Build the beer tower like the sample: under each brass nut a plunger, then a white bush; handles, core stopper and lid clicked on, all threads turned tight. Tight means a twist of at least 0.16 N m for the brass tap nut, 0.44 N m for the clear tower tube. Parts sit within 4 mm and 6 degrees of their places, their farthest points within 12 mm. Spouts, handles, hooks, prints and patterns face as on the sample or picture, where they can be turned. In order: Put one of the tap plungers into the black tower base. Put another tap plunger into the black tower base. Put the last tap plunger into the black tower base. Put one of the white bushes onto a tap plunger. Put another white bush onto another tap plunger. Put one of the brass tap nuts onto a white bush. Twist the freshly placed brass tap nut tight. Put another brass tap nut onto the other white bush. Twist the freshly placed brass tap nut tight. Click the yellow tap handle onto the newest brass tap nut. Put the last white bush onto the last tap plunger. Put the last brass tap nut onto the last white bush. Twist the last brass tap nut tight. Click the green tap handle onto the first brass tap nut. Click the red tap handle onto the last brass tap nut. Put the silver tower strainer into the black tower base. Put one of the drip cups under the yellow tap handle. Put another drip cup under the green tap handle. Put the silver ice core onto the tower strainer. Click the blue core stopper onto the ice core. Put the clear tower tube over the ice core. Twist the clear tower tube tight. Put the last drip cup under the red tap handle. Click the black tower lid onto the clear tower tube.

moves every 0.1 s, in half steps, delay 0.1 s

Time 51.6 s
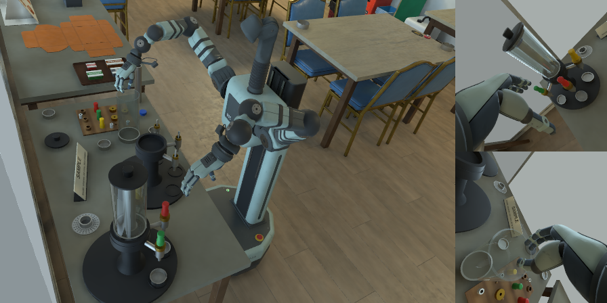C541 R422735597497600499433497426027t512519605i520559605m505559605r492534555e483687669 L512698436500600500585500553080t513510603i518411604m503411605r489410602e589664481

R487596561502530498500e497564536
R496604552502528498500
R504610543500526498500t501500500
R509610531500522498500
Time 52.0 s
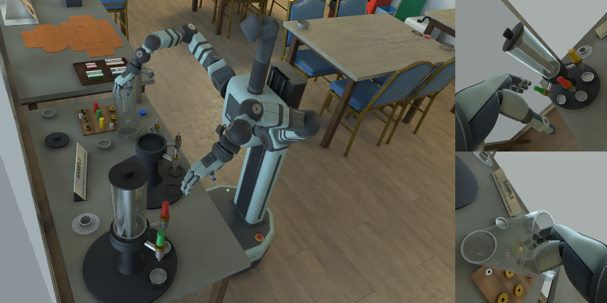C541 R419756609499600500419499441026t512520604i520559605m505558605r492534555e483700676 L512698436500600500585500553080t513510603i518411604m503411605r489410602e589664481

R512610521500518500500
R496504500500500500500 B500500500
R479500492500498502500 B500500500
B501500500
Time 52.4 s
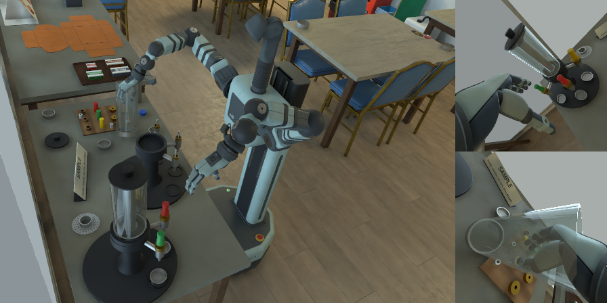C541 R421761612500600499415499447025t513521604i520559605m505558605r492534555e483701676 L514698436499600500585501553080t513510603i518411604m503411605r489410602e589664481

R488498495500500504500
Rm500502501
hold
hold
